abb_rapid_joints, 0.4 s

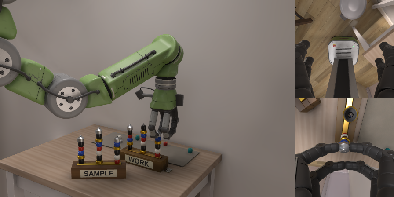R joints 69 -6 53 68 116 152 79, 231 -596 918, 0 -1 -100, 85 -53 0, 12, tips 19 -15 130, 18 13 130, -18 6 127, -18 -6 128. L joints -29 -12 85 41 118 150 -123, 459 -10 987, 0 0 -100, 0 -100 0, 126, tips 18 74 147, 18 -74 147, -18 -74 147, -18 74 147. Torso joints 745. Base. Camera -658 -377 1253, 96 -18 -23, -18 -98 3
T_ROB_R: MoveAbsJ [69.3,-5.8,52.7,68.0,116.0,152.3,78.6], vmax, fine, tool0;
T_ROB_R: g_MoveTo 12.4;
T_ROB_R: Set_thumb [18.7,-14.9,130.3];
T_ROB_R: Set_index [18.4,13.5,130.1];
T_ROB_R: Set_middle [-18.4,6.2,127.4];
T_ROB_R: Set_ring [-18.4,-6.2,127.5];
T_ROB_L: MoveAbsJ [-28.6,-12.1,84.8,40.7,118.5,149.6,-122.9], vmax, fine, tool0;
T_ROB_L: g_MoveTo 126.1;
T_ROB_L: Set_thumb [18.4,74.0,146.6];
T_ROB_L: Set_index [18.4,-74.1,146.5];
T_ROB_L: Set_middle [-18.4,-74.1,146.5];
T_ROB_L: Set_ring [-18.4,74.1,146.5];
Set_torso [745.2];
Set_base [0.0,0.0,0.0];

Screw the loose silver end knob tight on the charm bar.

T_ROB_R: MoveAbsJ [69.7,-4.7,45.3,77.5,105.8,163.7,117.1], vmax, fine, tool0;
T_ROB_R: g_MoveTo 0.0;
T_ROB_R: Set_thumb [18.8,-12.6,129.5];
T_ROB_R: Set_index [18.4,10.2,128.9];
T_ROB_R: Set_middle [-18.4,9.1,128.7];
T_ROB_R: Set_ring [-18.4,-9.0,128.8];
T_ROB_L: MoveAbsJ [-28.6,-12.1,84.7,40.7,118.5,149.6,-122.9], vmax, fine, tool0;
